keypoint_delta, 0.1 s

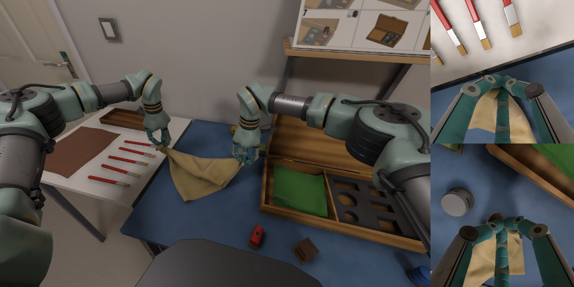R 104 448 441, 0 100 0, -27 0 -96, 0, tips 0 -6 147, 11 5 147, -6 2 147. L -212 446 530, 0 100 0, 9 0 100, 0, tips 0 6 148, 6 -3 148, -10 -4 147. Base. Head 15 40. Camera 525, 0 65 76, 100 0 0

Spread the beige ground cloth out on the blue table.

R501507501504501512497501487t500517490i476488485m522488484 L500500500501500517498500483t500480488i477513483m523513484 B500500500
